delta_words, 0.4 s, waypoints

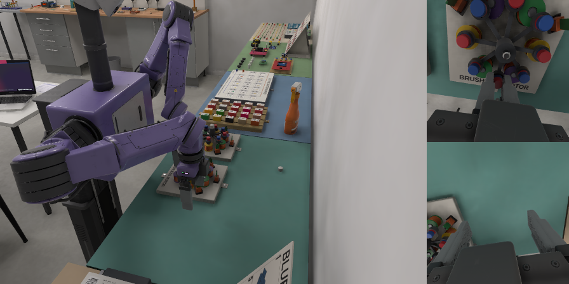R -62 586 665, 1 100 -1, -26 0 -96, 94. L -132 653 915, 1 100 0, -27 0 -96, 15. Base. Camera 732, 0 53 85, 100 1 0

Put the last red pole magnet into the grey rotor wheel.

R right 0 L down 5 close 15 B500500500
